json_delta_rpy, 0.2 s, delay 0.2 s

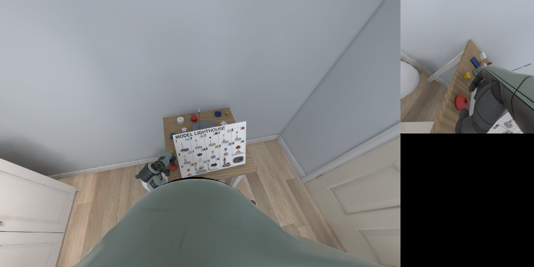R 472 145 805, -2 -26 -97, 100 -8 0, 30, tips 22 22 129, 22 90 131, 8 52 90, -13 48 80. Base. Head -6 55. Camera 101 -7 1662, 57 -6 -82, -10 -100 0

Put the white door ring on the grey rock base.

{"arm": {"position": {"x": 2.6, "y": -5.4, "z": -16.3}}}
